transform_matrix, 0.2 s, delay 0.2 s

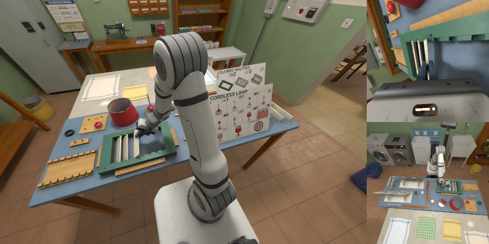R 469 245 69, 9 70 -71, -2 -71 -71, 6. Base. Camera -2 125 656, 63 -21 -75, -32 -95 0
matrix: 0.996 -0.016 0.086 0.469 -0.072 -0.709 0.702 0.245 0.049 -0.705 -0.707 0.069; gripper: 0.006
base: 0.000 0.000 0.000

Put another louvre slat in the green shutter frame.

matrix: 0.999 -0.016 0.046 0.470 -0.044 -0.709 0.704 0.254 0.022 -0.705 -0.709 0.059; gripper: 0.000
